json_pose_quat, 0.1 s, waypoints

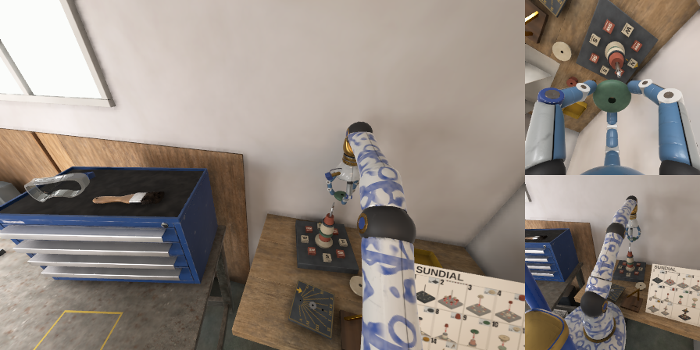R 654 0 319, 3 -2 -100, 99 12 3, 52, tips 0 -34 146, 29 17 146, -30 17 146. Base. Camera 28 172 771, 82 19 -53, 23 -97 0
{"arm": {"position": [0.654, 0.000, 0.319], "rotation": [0.015, 0.663, 0.749, 0.003], "gripper": 0.052, "thumb": [0.000, -0.034, 0.146], "index": [0.029, 0.017, 0.146], "middle": [-0.030, 0.017, 0.146]}, "base": [0.000, 0.000, 0.000]}

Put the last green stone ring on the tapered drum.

{"arm": {"position": [0.654, -0.001, 0.319], "rotation": [0.015, 0.663, 0.748, 0.004], "gripper": 0.037, "thumb": [0.000, -0.022, 0.142], "index": [0.016, 0.008, 0.141], "middle": [-0.016, 0.007, 0.141]}}
